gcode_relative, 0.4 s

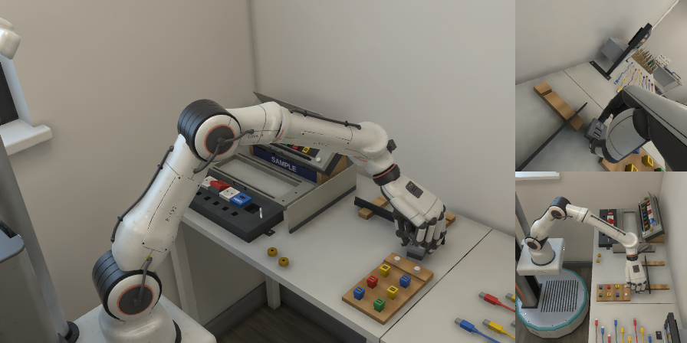R 688 -293 38, 0 0 -100, 20 -98 0, 22, tips 21 36 177, 22 96 178, 9 62 100, -14 57 89, -30 57 80. Base. Camera -303 -835 929, 57 64 -52, 71 -70 -8

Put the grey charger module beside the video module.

G91 G1 X-5.1 Y14.7 Z50.6 A0.0 B-0.1 C-6.4 S6.7
M100 (index) 0.2 -1.9 -0.2
M100 (middle) 0.1 -0.4 -5.4
M100 (ring) 0.2 1.0 -5.3
M100 (little) -0.4 1.4 -3.8
